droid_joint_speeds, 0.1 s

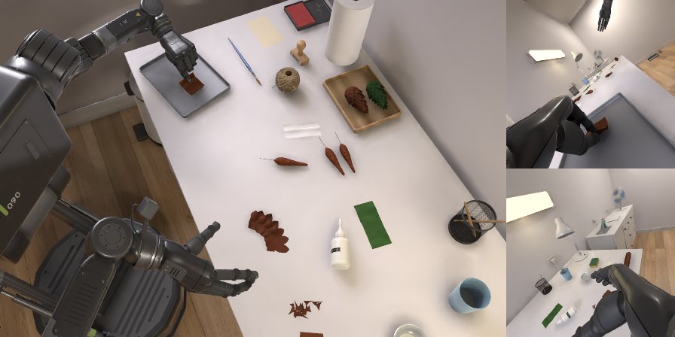R joints 91 30 -91 124 -155 81 -25, 493 22 324, 46 70 -55, 83 -56 -1, 96, tips 15 -12 123, 21 106 124, 4 106 125, -13 107 122, -28 104 102. L joints -31 28 69 67 -72 98 78, 114 572 24, 46 -27 -85, -73 42 -53, 0, tips 15 -38 125, 17 -51 126, 6 -45 63, -10 -43 56, -22 -42 51. Torso joints 292. Camera 624 -231 1165, -16 45 -88, 93 36 1

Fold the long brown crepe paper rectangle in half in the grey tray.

[0.03, 0.00, 0.02, 0.01, 0.03, 0.01, -0.01, 0.00, 0.000, 0.000, 0.000, 0.000, 0.000, 0.000, 0.000, 0.000, 0.000, 0.000, 0.000, 0.000, 0.000, 0.000, 0.000, -0.03, 0.07, 0.06, -0.17, 0.02, 0.09, -0.08, 1.00, 0.000, 0.000, 0.000, 0.000, 0.000, 0.000, 0.000, 0.000, 0.000, 0.000, 0.000, 0.000, 0.000, 0.000, 0.000, -0.011]
